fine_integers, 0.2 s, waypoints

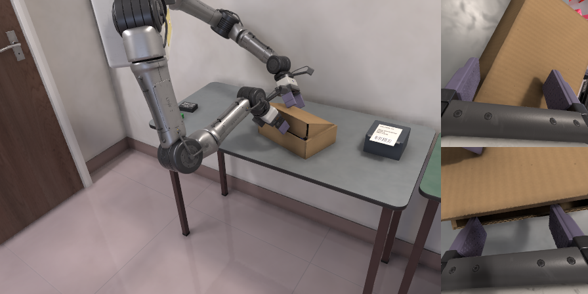R 418 -51 91, 51 31 -80, 52 -85 0, 94. L 521 51 104, 24 -68 -69, -53 -69 49, 94. Camera 197 -1150 753, 1 83 -56, 99 -7 -9
41809,-5147,9097,-27247,-7659,-8981,9399,52090,5083,10392,23408,-5725,5607,9400

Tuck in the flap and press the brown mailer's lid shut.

41925,-5115,9116,-27278,-7559,-9037,9400,51698,4975,10099,23456,-5856,5555,9400
